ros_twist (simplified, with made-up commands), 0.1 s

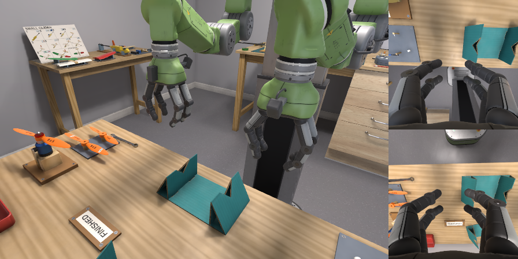R 529 -153 170, 0 0 -100, 2 100 0, 44, tips 19 -30 146, 18 30 146, -18 30 147, -18 -30 146. L 534 126 169, 0 0 -100, -2 -100 0, 43, tips 18 29 146, 18 -30 147, -18 -30 147, -18 30 146. Base. Camera 920 199 418, -72 -50 -48, -57 82 1

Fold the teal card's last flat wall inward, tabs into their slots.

right_twist: {linear: {x: 0.000, y: 0.000, z: 0.000}, angular: {x: 0.00, y: 0.00, z: 0.00}}
right_gripper: {position: 0.043}
right_thumb: {thumb_x: 0.000, thumb_y: 0.000, thumb_z: 0.000}
right_index: {index_x: 0.000, index_y: 0.000, index_z: 0.000}
right_middle: {middle_x: 0.000, middle_y: 0.000, middle_z: 0.000}
right_ring: {ring_x: 0.000, ring_y: 0.000, ring_z: 0.000}
left_twist: {linear: {x: 0.000, y: 0.000, z: 0.000}, angular: {x: 0.00, y: 0.00, z: 0.00}}
left_gripper: {position: 0.043}
left_thumb: {thumb_x: 0.000, thumb_y: 0.000, thumb_z: 0.000}
left_index: {index_x: 0.000, index_y: 0.000, index_z: 0.000}
left_middle: {middle_x: 0.000, middle_y: 0.000, middle_z: 0.000}
left_ring: {ring_x: 0.000, ring_y: 0.000, ring_z: 0.000}
cmd_vel: {linear: {x: 0.000, y: 0.000}, angular: {z: 0.00}}
